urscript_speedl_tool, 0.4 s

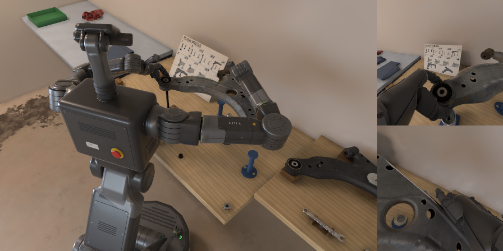R 261 788 979, -14 99 -5, 89 15 43, 0, tips 65 95 80, 24 80 105, 4 84 111, -13 78 106, -32 69 91. L -126 754 1128, 48 88 0, -12 7 -99, 64, tips 15 -10 125, 23 -90 128, 6 -88 125, -10 -43 56, -22 -41 51. Base. Camera 1833, -1 68 73, 100 1 0

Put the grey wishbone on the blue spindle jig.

speedl(in_tool([-0.001, -0.001, 0.011, 0.06, -0.01, 0.02]), a=5) # right
rq_move(255) # right
set_thumb([0.000, 0.000, 0.000]) # right
set_index([-0.001, 0.002, -0.002]) # right
set_middle([0.000, 0.000, 0.000]) # right
set_ring([-0.003, 0.001, 0.001]) # right
set_little([0.000, 0.000, 0.000]) # right
speedl(in_tool([0.005, -0.008, -0.018, 0.01, 0.01, 0.02]), a=5) # left
rq_move(128) # left
set_thumb([0.000, 0.000, 0.000]) # left
set_index([-0.001, -0.004, 0.002]) # left
set_middle([0.000, 0.000, 0.000]) # left
set_ring([0.000, 0.000, 0.000]) # left
set_little([0.000, 0.000, 0.000]) # left
set_base([0.000, 0.000, 0.000])
